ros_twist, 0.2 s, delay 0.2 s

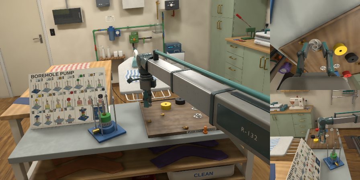R 911 230 90, 1 0 -100, 91 -42 1, 42. Camera -205 356 581, 94 -5 -35, -9 -99 -8

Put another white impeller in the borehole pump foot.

twist: {linear: {x: -0.075, y: 0.159, z: 0.145}, angular: {x: -0.01, y: -0.04, z: -0.49}}
gripper: {position: 0.037}
